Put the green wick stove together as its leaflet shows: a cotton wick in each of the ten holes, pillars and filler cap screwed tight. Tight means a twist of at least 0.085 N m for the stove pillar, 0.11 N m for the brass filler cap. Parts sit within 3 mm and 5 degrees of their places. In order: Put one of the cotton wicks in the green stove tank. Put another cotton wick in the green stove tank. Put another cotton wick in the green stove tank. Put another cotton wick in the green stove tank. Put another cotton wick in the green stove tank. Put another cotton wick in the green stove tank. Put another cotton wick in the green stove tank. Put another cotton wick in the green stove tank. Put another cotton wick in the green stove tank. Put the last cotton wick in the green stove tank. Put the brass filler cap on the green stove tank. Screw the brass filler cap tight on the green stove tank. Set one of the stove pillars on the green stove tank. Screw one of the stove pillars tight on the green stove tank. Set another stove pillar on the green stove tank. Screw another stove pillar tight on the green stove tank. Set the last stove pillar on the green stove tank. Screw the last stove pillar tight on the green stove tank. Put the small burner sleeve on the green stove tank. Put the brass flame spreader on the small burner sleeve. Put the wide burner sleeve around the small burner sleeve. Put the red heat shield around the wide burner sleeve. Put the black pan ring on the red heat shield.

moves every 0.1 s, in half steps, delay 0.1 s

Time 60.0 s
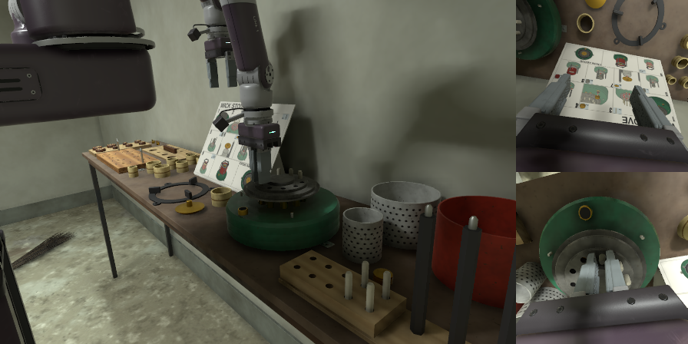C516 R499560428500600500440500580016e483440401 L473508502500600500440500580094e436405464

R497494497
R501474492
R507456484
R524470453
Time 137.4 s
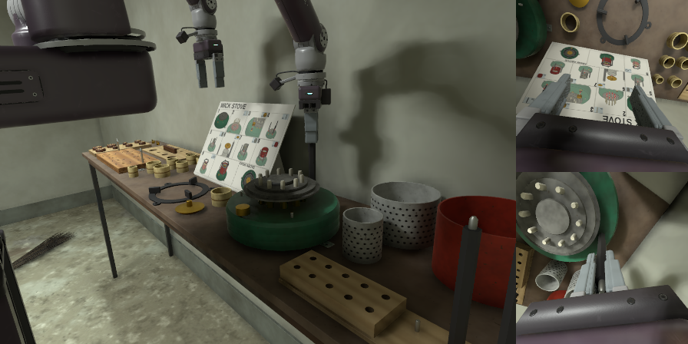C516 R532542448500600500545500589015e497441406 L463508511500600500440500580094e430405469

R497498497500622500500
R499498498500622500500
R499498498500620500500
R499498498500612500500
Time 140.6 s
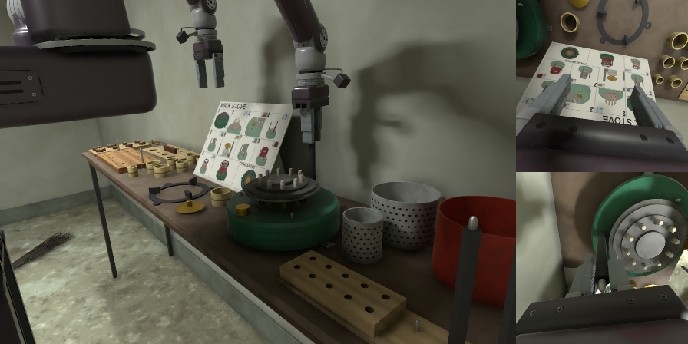C516 R532542448500600500457500410023e497441406 L463508511500600500440500580094e430405469

R499498496501378502500
R500498497500396500500
R499498498500420500500
R499498498500446500500
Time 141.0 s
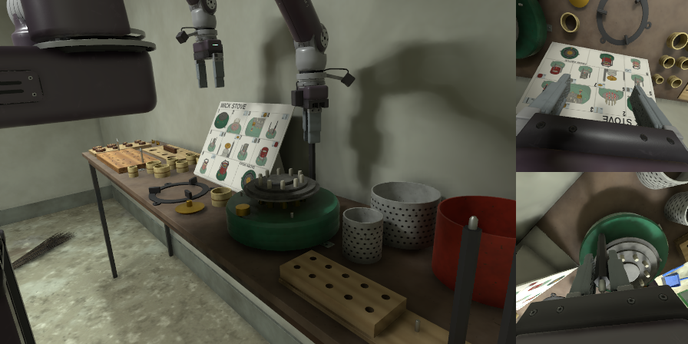C516 R532542448500600500530500405023e497441406 L463508511500600500440500580094e430405469

R499498498500470500477
R499498498500486500500
hold
hold
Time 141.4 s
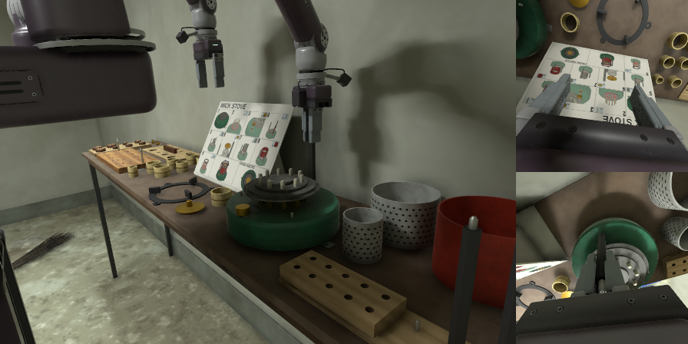C516 R532542448500600500544500410015e497441406 L463508511500600500440500580094e430405469

R499498498500510500500
R499498498500550500500
R499498498500592500500
R499498498500616500500
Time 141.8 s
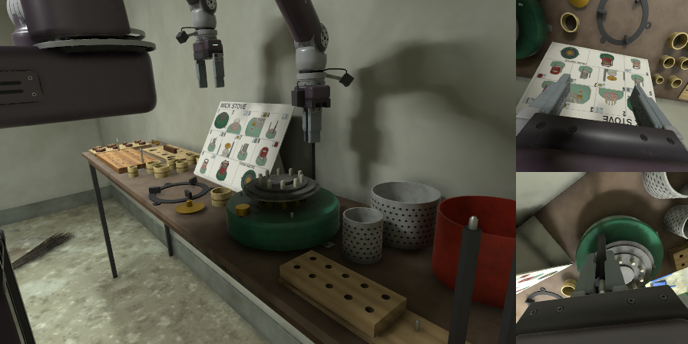C516 R532542448500600500522500402015e497441406 L463508511500600500440500580094e430405469

R499498498499622498500
R499498498499622498500
R499498498499622498500
R499498498499622498500
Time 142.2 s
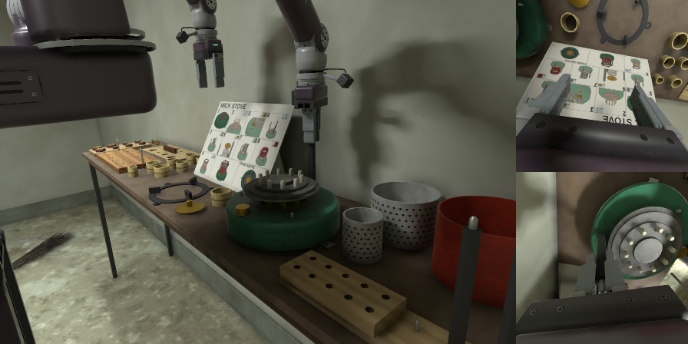C516 R532542448500600500431500428015e497441406 L463508511500600500440500580094e430405469

R499498498499620498500
R499498498499620498500
R499498498497620500500
R499498498497622500500
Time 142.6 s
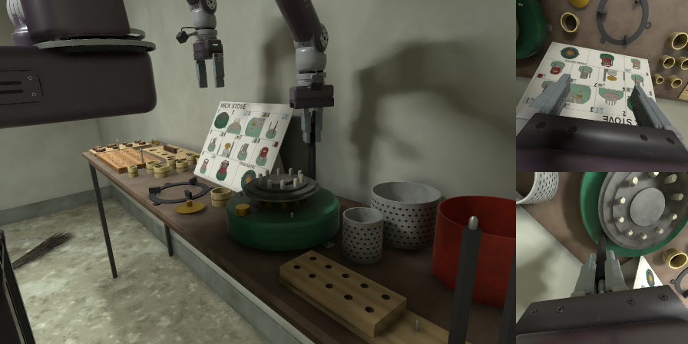C516 R532542448500600501400500495015e497441406 L463508511500600500440500580094e430405469

R499498498498622501500
R499498498498620501500
R499498498498620501500
R499500498498620501500
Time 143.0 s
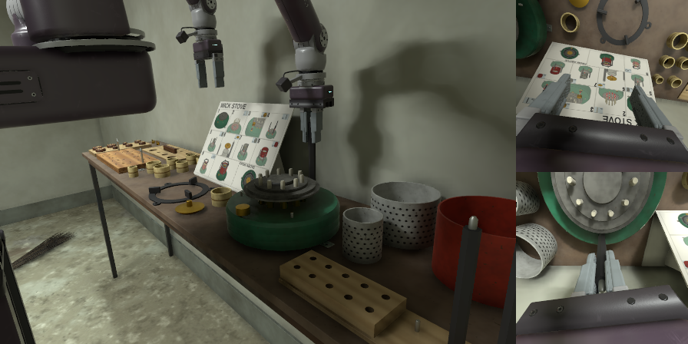C516 R532542448501600500441500580015e497441406 L463508511500600500440500580094e430405469

R499500498498622501500e499510498 Le503502503
R499498498498622501500
R499498498500620500500
R499498498500622500500
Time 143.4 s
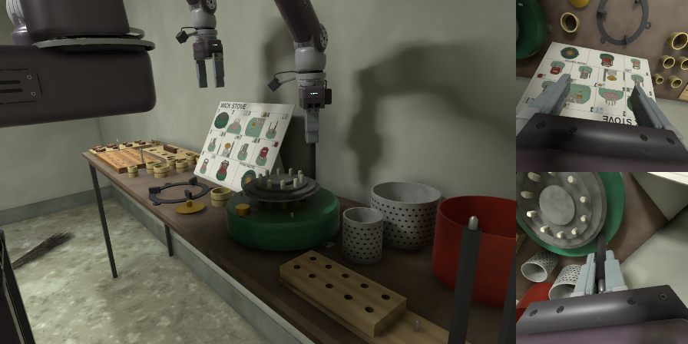C516 R532542448501600500513500599015e497441406 L463508511500600500440500580094e431405469

R499498498500622500500
R499498498500620500500
R499500498500620500500
R499498498500622500500
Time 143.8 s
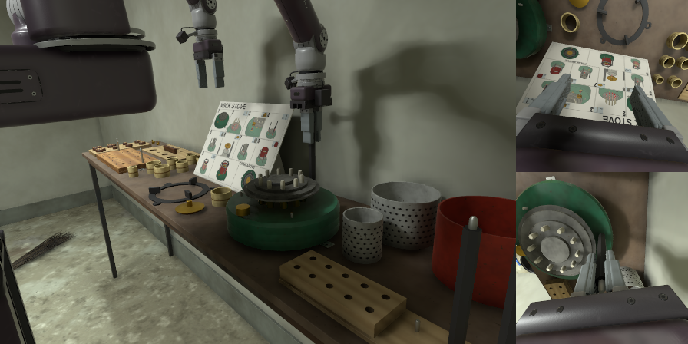C516 R532542448500600500585500553015e497441406 L463508511500600500440500580094e431405469

R499498498500614500500
R499498498500572500500
R499498498500528500500
hold
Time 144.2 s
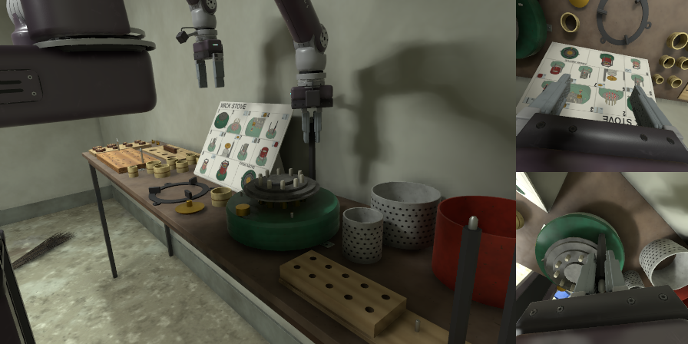C516 R532542448500600500600500491015e497441406 L463508511500600500440500580094e431405469

R499498498500500500500
hold
R499498498500500500510
R499498498500500500508
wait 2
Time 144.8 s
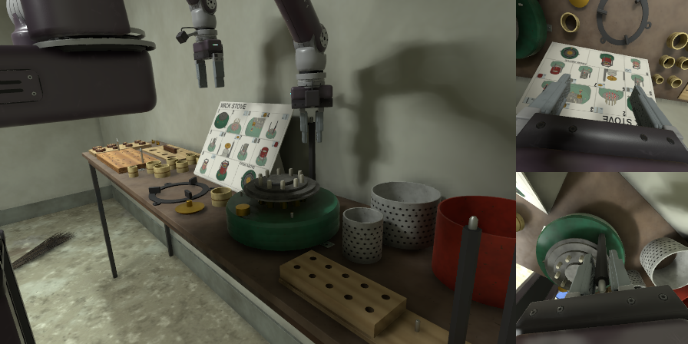C516 R532542448500600500600500490023e497441406 L463508511500600500440500580094e431405469

R499500496500492500500
R499498496500450500500
R498498497500406500500
R499498498501380502500
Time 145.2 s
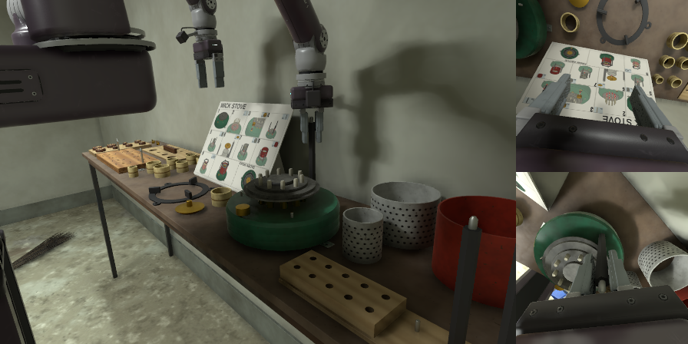C516 R532542448500600500600500504023e497441406 L463508511500600500440500580094e430405469

R499498498501376502500
R500498497500376500500
R500498497500376500500
R497498497500378500500
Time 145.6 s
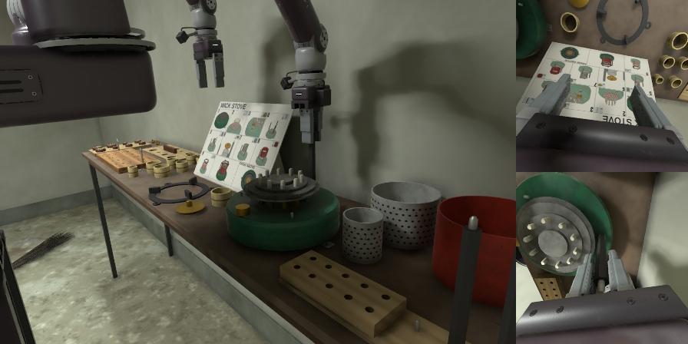C516 R532542448500600500560500580023e497441406 L463508511500600500440500580094e431405469

R497498497501378502500
R499498498501376502500
R500498497500376500500
R500498497500376500500
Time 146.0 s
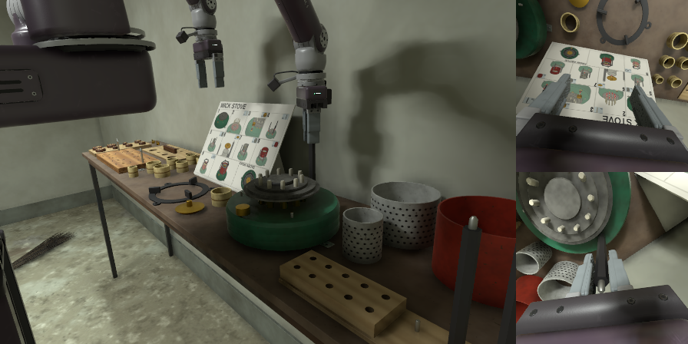C516 R532542448500600500465500594023e497441406 L463508511500600500440500580094e430405469

R499498498500376500500
R499498498500378500500
R497500497500376500500
R499500496500374500500
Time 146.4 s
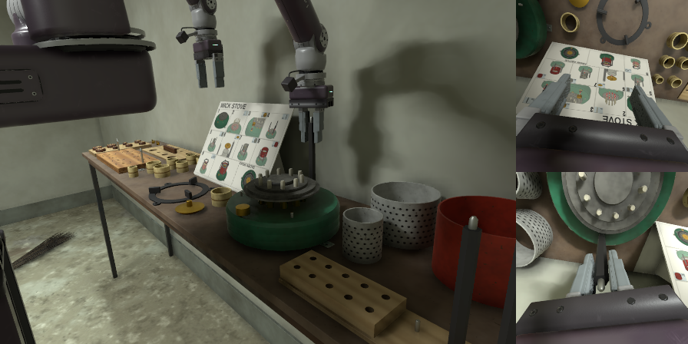C516 R532542448500600500405500532023e497441406 L463508511500600500440500580094e430405469

R500498497500378500500
R500498497500378500500
R499498498500378500500
R499498498500376500500
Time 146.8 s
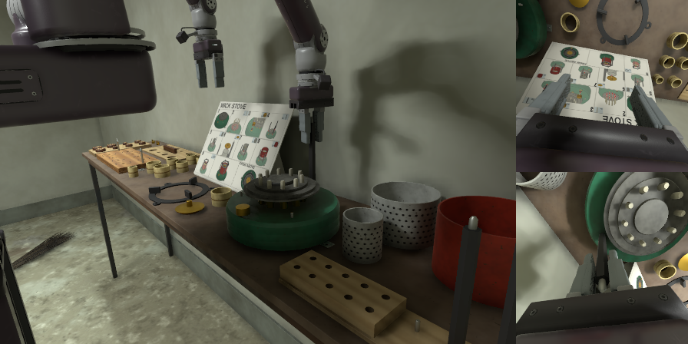C516 R532542448500600500410500456023e497441406 L463508511500600500440500580094e430405469

R499498498500376500500e497508497 Le503502500
R499498496501376502500
R499498496501380502500
R500498497500398500500
